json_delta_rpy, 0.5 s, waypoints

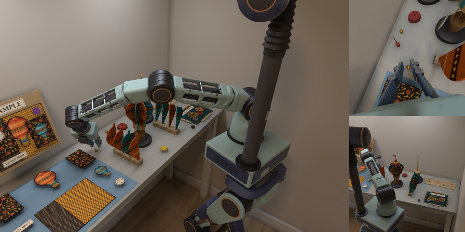R 537 439 48, 39 -36 -85, -69 -73 0, 24. Base. Camera -421 797 794, 64 -57 -52, -65 -76 3

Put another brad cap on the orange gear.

{"arm": {"position": {"x": 0.7, "y": -0.2, "z": -23.3}, "rotation": {"roll": 0.1, "pitch": 0.1, "yaw": 0.1}}, "base": {"forward": 0.1, "left": -0.2, "turn_left": 0.0}}
